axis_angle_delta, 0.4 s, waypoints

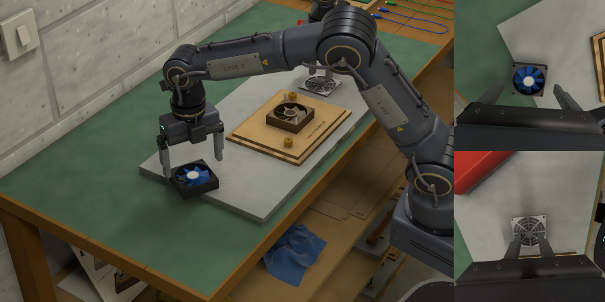R 500 9 59, 0 0 -100, -99 -16 0, 34. L 453 485 74, 0 0 -100, -33 -94 0, 104. Base. Camera -466 1275 986, 58 -56 -59, -71 -70 -4

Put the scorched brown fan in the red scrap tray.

right position: -0.6 1.9 4.8; rotation: 0.15 -0.99 0.01 0.4; gripper: 9.5
base: 0.0 0.0 0.0
